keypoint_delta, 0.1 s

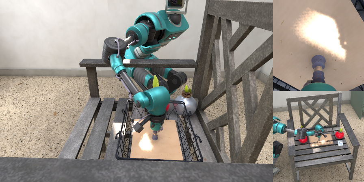R 69 483 507, 0 100 0, -84 0 55, 0. Camera 489, 0 48 88, 100 0 0

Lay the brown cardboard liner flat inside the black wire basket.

R500502500534500478466500522
